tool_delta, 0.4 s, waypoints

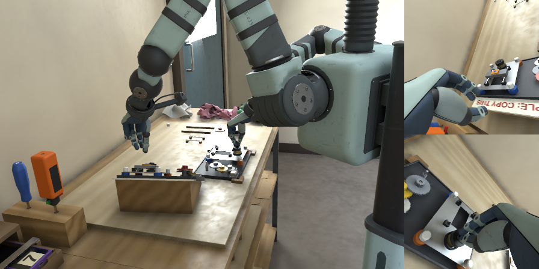R 92 452 1118, -1 100 -1, -89 0 46, 0, tips 13 34 105, 20 41 105, 5 41 105, -8 34 53. L -170 326 816, 2 100 0, 58 -1 -81, 20, tips 12 -23 104, 20 -56 106, 5 -55 105, -8 -34 55. Base. Camera 527, -2 35 94, 100 6 0

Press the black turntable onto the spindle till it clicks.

R499498516501500500501t501509497i499497499m500498499r500500498 L500498501500500500501t500501500i500500500m500500500r500500500 B500500500
